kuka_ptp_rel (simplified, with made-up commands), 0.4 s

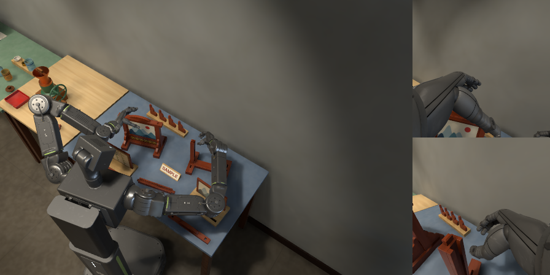R joints 52 67 -46 93 -76 47 -160, 571 -284 998, 1 67 -75, 100 7 7, 31, tips 13 17 105, 19 61 105, 6 61 105, -8 34 55, -18 33 49. L joints 137 34 -107 142 -137 77 -12, 440 1 1209, 56 -68 -47, -83 -50 -26, 81, tips 13 10 103, 18 -89 104, 3 -89 105, -11 -90 102, -24 -88 86. Torso joints 692. Base. Camera -470 -631 2523, 57 17 -81, 34 -94 4

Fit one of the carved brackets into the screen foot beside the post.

R: PTP_REL {A1 13.52, A2 -16.02, A3 -9.91, A4 -6.70, A5 -27.59, A6 11.11, A7 19.75}
R: GRIP(31.2)
R: SET_little({little_x 0.3, little_y 0.2, little_z 1.4})
L: PTP_REL {A1 0.06, A2 -0.08, A3 0.07, A4 0.05, A5 0.09, A6 0.10, A7 0.06}
